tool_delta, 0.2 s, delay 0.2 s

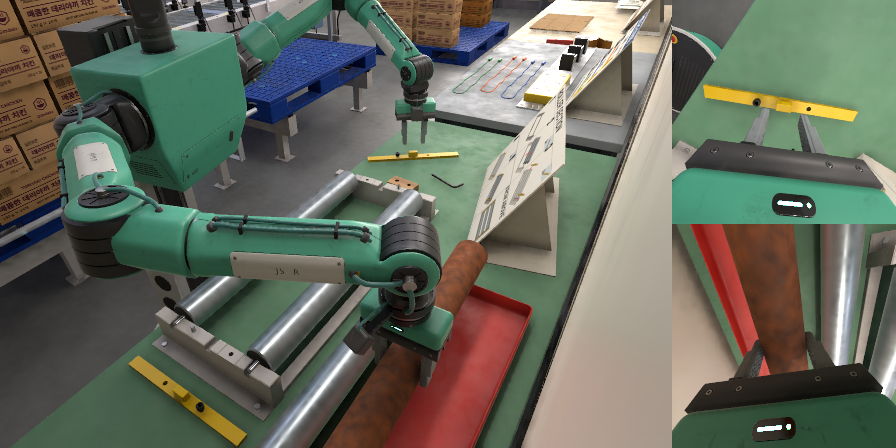R 62 545 390, 0 100 1, -84 -1 55, 60. L 199 613 1239, 0 100 0, 100 0 1, 44. Base. Camera 1517, -4 59 80, 100 6 0

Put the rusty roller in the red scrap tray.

R530452536501500501490 L501500500 B500500500
